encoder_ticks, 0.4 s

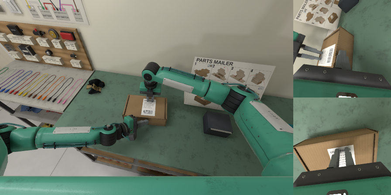R joints 67 18 -79 87 67 -92 73, 596 -20 93, 1 0 -100, -12 -99 0, 16. L joints 47 45 -94 121 -19 -27 7, 458 5 72, 51 -77 -38, -54 6 -84, 0. Torso joints 644. Base. Head 0 50. Camera 132 1 670, 64 0 -77, 0 -100 0
2806,2250,1155,3040,2809,998,2883,16,2587,2562,974,3430,1832,1746,2123,0,644,0,0,2048,2049,2617

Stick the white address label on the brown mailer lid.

2779,2267,1149,3139,2796,978,2959,16,2588,2562,974,3430,1833,1746,2123,0,643,0,0,2048,2049,2617
